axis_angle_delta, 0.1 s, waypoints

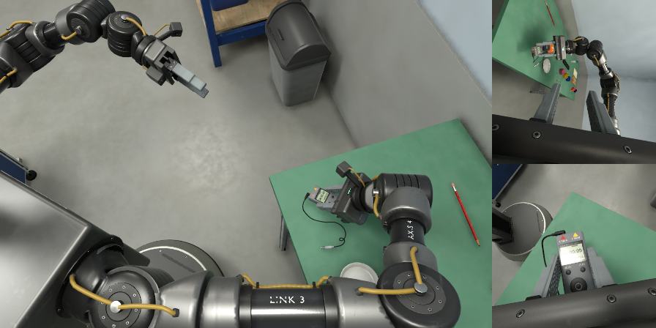R 472 -431 84, 2 58 -82, 100 -3 1, 39. L 486 -98 334, -11 -96 -25, -27 -21 94, 40. Camera 127 -450 965, 35 25 -90, 47 -88 -7

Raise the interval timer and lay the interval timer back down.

right position: 1.6 1.8 -4.1; rotation: -0.65 -0.31 -0.69 0.4; gripper: 3.0
left position: 0.0 0.0 0.0; rotation: 0.86 -0.48 0.17 0.6
